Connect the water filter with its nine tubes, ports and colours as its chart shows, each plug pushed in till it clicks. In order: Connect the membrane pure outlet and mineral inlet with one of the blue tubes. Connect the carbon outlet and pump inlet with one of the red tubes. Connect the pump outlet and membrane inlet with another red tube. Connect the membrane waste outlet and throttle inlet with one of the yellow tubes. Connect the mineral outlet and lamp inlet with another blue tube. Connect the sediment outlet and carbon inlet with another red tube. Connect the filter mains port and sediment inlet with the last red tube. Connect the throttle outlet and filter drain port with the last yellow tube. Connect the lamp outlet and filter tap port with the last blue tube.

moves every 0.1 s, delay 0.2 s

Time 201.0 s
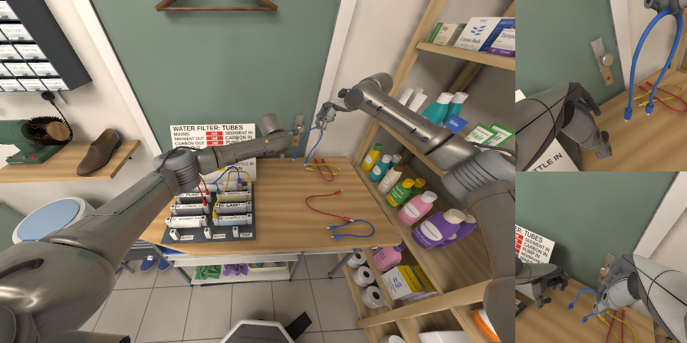C543 R565587415466594495487500599000t519545624i519559624m507549568r489547560e618560310 L534623416523597495489497401019t516474622i517424623m507453580r489456571e447575335 E503543

Rt504530481 L519504496
Rt504530481 L511502496
Rt504530481 L505501497
Rt504530481
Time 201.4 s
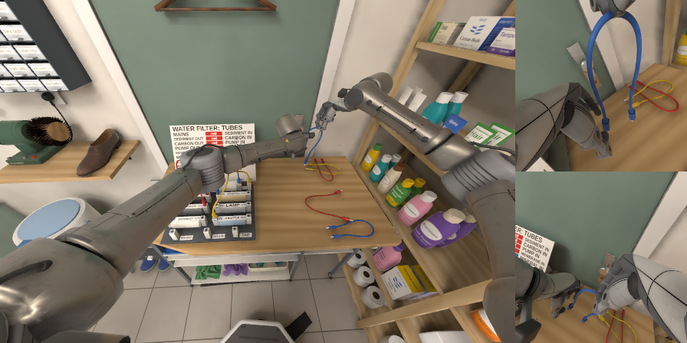C543 R564587415466594495487500599000t519545624i519559624m507549568r489547560e617560311 L545625416516598495485497401019t516474622i517424623m507453580r489456571e464572333 E503543

Rt504530481
Rt504530481
Rt504530481
Rt504530481
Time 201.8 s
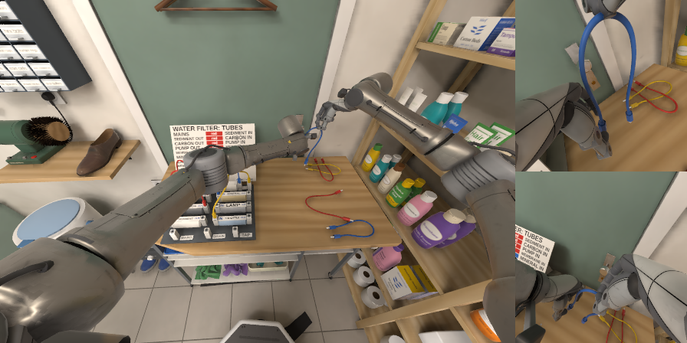C543 R564587415466594495487500599000t519545624i519559624m507549568r489547560e618560310 L546626416516599495486497401019t516474622i517424623m507453580r489456571e467572332 E503543

Rt504530481
Rt504530481 L497498497
Rt504530481
Rt504530481 L498498498
Rt504530481
Rt504530481
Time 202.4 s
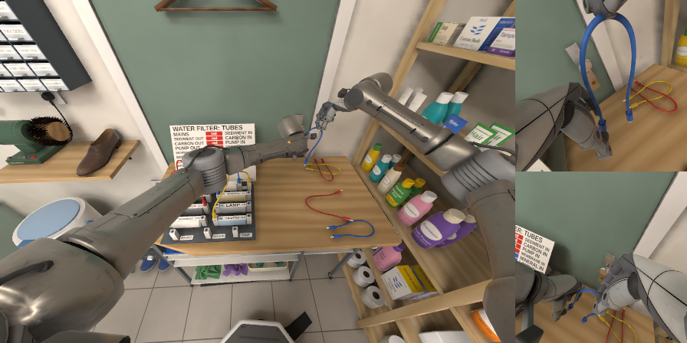C543 R564587415466594495487500599000t519545624i519559624m507549568r489547560e618560310 L546626416517598495486498401019t516474622i517424623m507453580r489456571e466572333 E503543

Rt504530481 Lt501497500i500502501
Rt504530481 Lt501495500i500504501
Rt504530481 Lt501495500i500505500
Rt504530481 Lt501495500i501506500
Rt504530481 Lt501495500i501506500
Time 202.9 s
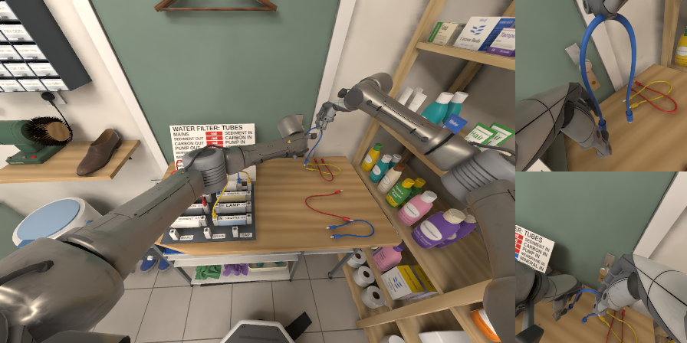C543 R564587415466594495487500599000t519545624i519559624m507549568r489547560e618560310 L546625416517598495486498401016t516472623i517426624m507453580r489456571e466572333 E503543

Rt504530481 Lt501495500i501505500
Rt504530481 Lt501495500i501505500
Rt504530481 Lt501495500i500505500
Rt504530481 Lt501495500i500505500
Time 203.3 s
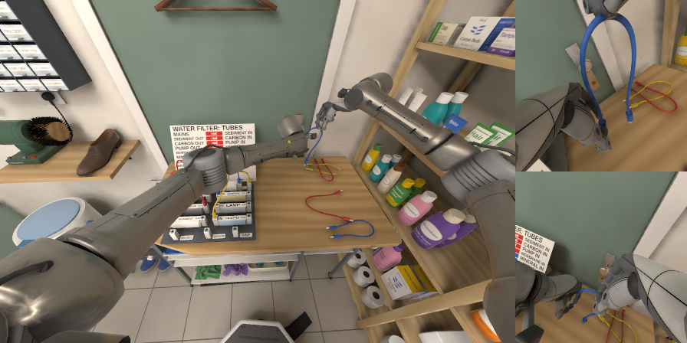C543 R564587415466594495487500599000t519545624i519559624m507549568r489547560e618560311 L546625416517598495486498401006t517465623i518433624m507453580r489456571e466572333 E503543

Rt504530481 Lt500496499i500504498
Rt504530481 Lt501486494i503514492m500500498r500500498
Rt504530481 Lt503477489i505522486m500500496r500500497
Rt504530481 Lt503473487i505525484r500500497
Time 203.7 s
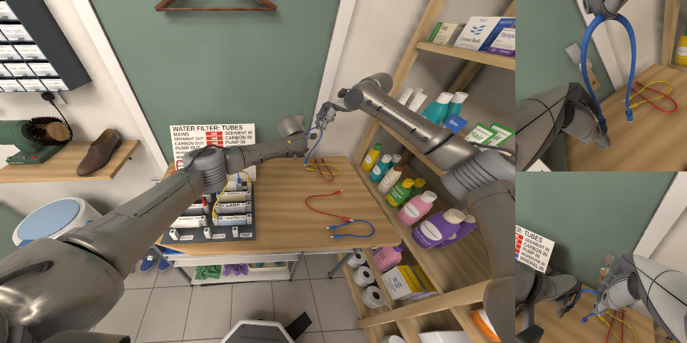C543 R564587415466594495487500599000t519545624i519559624m507549568r489547560e618560311 L546625416517598495486498401002t518462623i518435625m507453580r489456571e466572333 E503543

Rt504530481 Lt503473487m500500497r500500497
Rt504530481 Lt503473487m500500497r500500497
Rt504530481 Lt503473487m500500497r500500497
Rt504530481 Lt503474487m500500497r500499497
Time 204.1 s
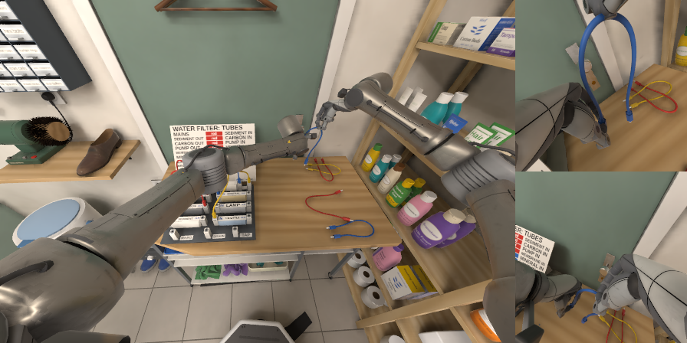C543 R564587415466594495487500599000t519545624i519559624m507549568r489547560e618560311 L546625416517598495486498401000t518461622i519437623m507453576r489456568e466572333 E503543

Rt504528483i506475482m500500501 Lt503474487m500500497r500499497
Rt501513491i503487491m500500502r500498503 Lt503474487m500500497r500499497
Rt498492497i499507497m500499508r500499505 Lt503474487m500500497r500499497
Rt497481499i498516499m499499511r500497508 Lt503474487m500499497
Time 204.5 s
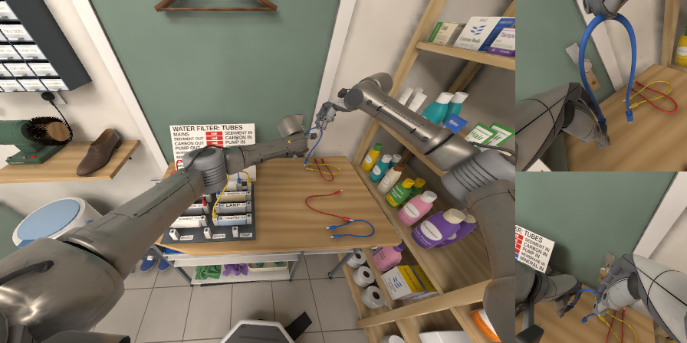C543 R564587415466594495487500599000t519545624i519559624m507549568r489547560e618560311 L546625416517598495486498401000t518461622i520437623m507453572r489455564e466572333 E503543

Rt497479500i497518500m499499508r500499506 Lt503474487r500499499
Rt498486501i498512502m500499504r500499505 Lt503474487r500499499
Rt499496500i499503501m500500502r500500503 Lt503474487
Rr500499502 Lt503474487
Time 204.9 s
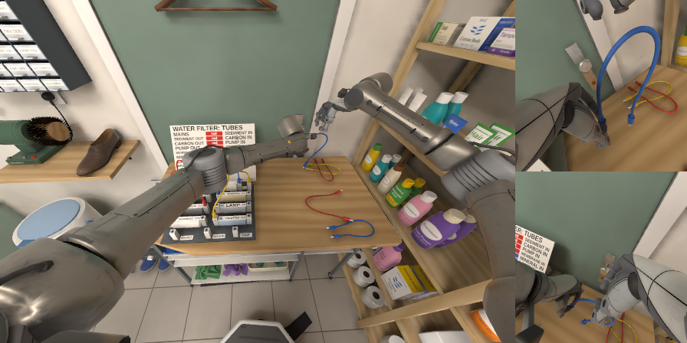C543 R564587415466594495487500599014t516529622i518573623m506547578r489544568e618560310 L546625416517598495486498401000t518461622i520437623m507452568r489454561e466572333 E503543

Ri500499500 Lt503474487
Lt503474487
Lt503474487
Lt503474487
